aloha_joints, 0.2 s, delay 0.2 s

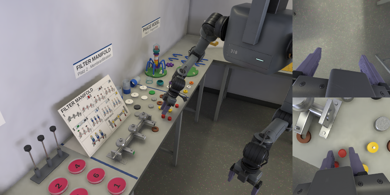R joints -31 32 -4 125 -19 -74 76, 313 -336 58, 32 -22 -92, -55 -83 0, 38. L joints 1 1 2 100 6 -102 -8, 438 275 61, 0 0 -100, 0 -100 0, 94. Torso joints 524. Base. Camera 1116 437 904, -54 -63 -56, -76 65 0
[0.021, 0.020, 0.037, 1.750, 0.098, -1.773, -0.134, 1.00, -0.548, 0.556, -0.067, 2.174, -0.330, -1.285, 1.333, 0.40, 0.524, 0.000, 0.000, 0.000]

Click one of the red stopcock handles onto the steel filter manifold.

[0.021, 0.020, 0.037, 1.750, 0.098, -1.773, -0.134, 1.00, -0.538, 0.598, -0.114, 2.148, -0.285, -1.259, 1.344, 0.40, 0.524, 0.000, 0.000, 0.000]
